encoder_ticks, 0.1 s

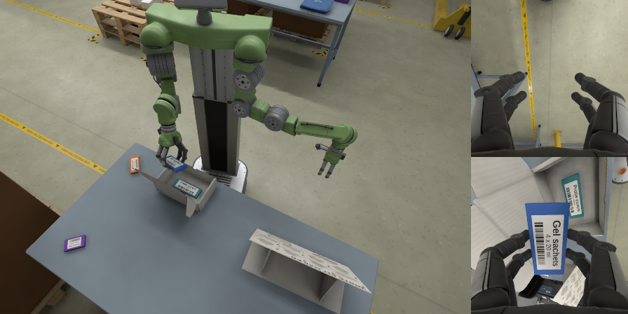R joints -25 -39 85 93 56 -148 -65, 431 -54 1054, 41 12 -90, -78 56 -28, 52, tips 18 -36 146, 18 33 146, -18 32 146, -18 -36 146. L joints 74 -4 78 33 51 -136 -39, 207 643 924, 0 0 -100, -96 27 0, 80, tips 19 48 147, 18 -48 147, -18 -48 147, -18 48 147. Torso joints 716. Base. Camera 998 322 1959, -58 -11 -80, -21 98 2
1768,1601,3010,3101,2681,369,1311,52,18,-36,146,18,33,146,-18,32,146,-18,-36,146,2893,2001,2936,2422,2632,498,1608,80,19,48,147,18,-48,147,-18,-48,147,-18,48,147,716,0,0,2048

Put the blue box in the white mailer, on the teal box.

1760,1640,3001,2963,2724,343,1264,37,18,-19,143,18,10,140,-18,9,140,-18,-12,141,2893,2002,2936,2422,2632,498,1608,80,19,48,147,18,-48,147,-18,-48,147,-18,48,147,716,0,0,2048
